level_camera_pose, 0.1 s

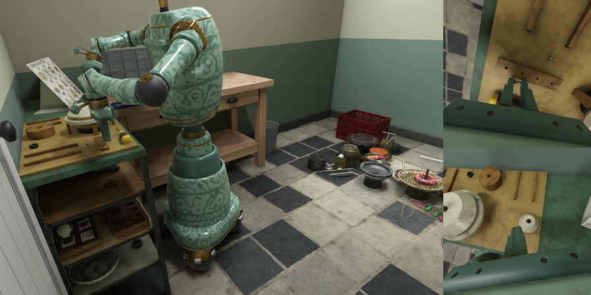R -692 249 1360, -34 82 -46, -81 -1 59, 0. L -452 375 948, 0 100 0, -63 0 77, 16. Base. Camera 1237, -2 42 91, 100 5 0
R327562590466582454419499559000 L387594487500600500437500577016 B500500500

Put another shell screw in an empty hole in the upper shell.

L382591485500600500422500563013
